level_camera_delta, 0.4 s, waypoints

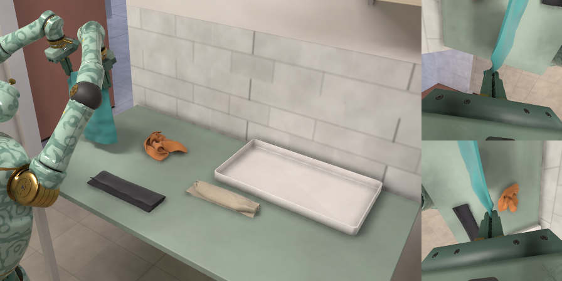R -372 637 1501, 13 97 20, 54 -24 80, 4. L -549 636 1622, 13 97 20, -54 24 -80, 3. Base. Camera 972, 1 50 87, 100 -2 0

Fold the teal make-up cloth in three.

R520518529500500501500 L518517528500500500501 B500501500
